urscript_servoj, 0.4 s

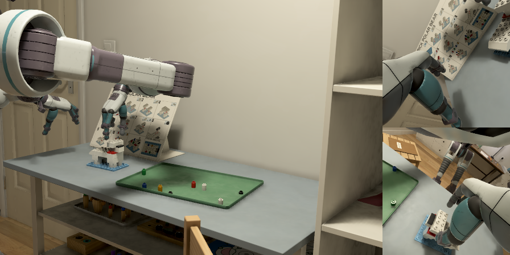R joints 105 35 -85 88 113 -103 -113, 650 -126 142, 0 -1 -100, -98 18 0, 49, tips 21 11 153, 21 105 154, 8 54 92. L joints 76 52 -67 129 13 -74 40, 679 148 142, 40 26 -88, -84 48 -24, 119, tips 22 14 152, 30 -130 154, 6 -130 154. Torso joints 432. Camera -1048 -1081 567, 92 34 -20, 35 -94 3
servoj([1.8266, 0.6093, -1.4851, 1.5435, 1.9683, -1.8043, -1.9698]) # right
rq_move(150) # right
set_thumb([0.021, 0.011, 0.153]) # right
set_index([0.021, 0.105, 0.154]) # right
set_middle([0.008, 0.054, 0.092]) # right
servoj([1.3351, 0.9060, -1.1674, 2.2545, 0.2187, -1.2834, 0.6950]) # left
rq_move(0) # left
set_thumb([0.022, 0.014, 0.152]) # left
set_index([0.030, -0.130, 0.154]) # left
set_middle([0.006, -0.130, 0.154]) # left
set_torso([0.432])

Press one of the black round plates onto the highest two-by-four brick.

servoj([1.8256, 0.6082, -1.4845, 1.5408, 1.9691, -1.8054, -1.9710]) # right
rq_move(128) # right
set_thumb([0.022, 0.001, 0.154]) # right
set_index([0.021, 0.116, 0.155]) # right
set_middle([0.008, 0.054, 0.093]) # right
